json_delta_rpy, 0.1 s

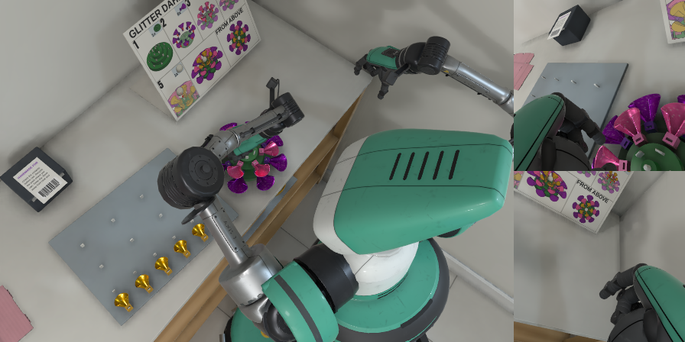R 388 -332 1032, -1 -1 -100, 100 -1 -1, 52, tips 15 1 125, 15 92 126, 6 43 74, -10 40 66, -22 39 59. L 463 22 903, -4 2 -100, -48 -88 0, 12, tips 15 -28 124, 16 -67 126, 6 -43 74, -10 -41 66, -21 -39 60. Camera 27 384 1938, 31 -32 -89, -59 -80 8

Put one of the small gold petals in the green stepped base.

{"right": {"position": {"x": 0.0, "y": -0.1, "z": 0.0}}, "left": {"position": {"x": 2.9, "y": 11.8, "z": 0.4}, "rotation": {"roll": -0.1, "pitch": -0.2, "yaw": -8.9}, "grip": 0.13}}
